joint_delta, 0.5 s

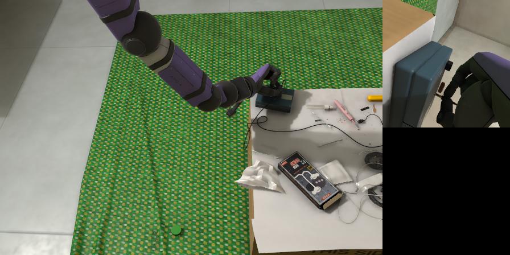R joints 3 12 31 -42 17 -108, 479 156 357, 92 2 -39, -3 100 -2, 0, tips 16 40 104, 20 53 103, 7 32 70, -8 28 64, -17 31 57. Torso joints 16. Base. Camera 333 -661 1224, -12 60 -79, 99 8 -9

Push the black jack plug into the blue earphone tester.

R499497507502497504500t504517487i503485487m500500500r500500499l501500501 B500500500
